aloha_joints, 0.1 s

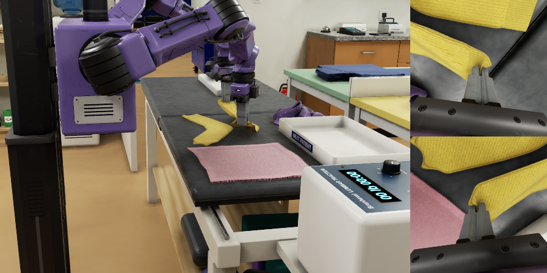R joints 112 -12 59 70 -34 -76 125, 476 134 68, 3 4 -100, 58 82 5, 3. L joints 142 46 4 87 -25 -66 38, 516 462 69, 2 -5 -100, -36 93 -5, 3. Torso joints 598. Base. Camera 38 -1263 439, 22 94 -28, 98 -22 1
[2.486, 0.800, 0.069, 1.512, -0.432, -1.153, 0.662, 0.03, 1.962, -0.213, 1.032, 1.219, -0.591, -1.329, 2.190, 0.04, 0.598, 0.000, 0.000, 0.000]

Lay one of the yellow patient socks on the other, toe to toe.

[2.771, 0.845, -0.111, 1.709, -0.495, -1.183, 0.714, 0.06, 2.091, -0.167, 1.078, 1.422, -0.569, -1.304, 2.289, 0.06, 0.597, 0.000, 0.000, 0.000]
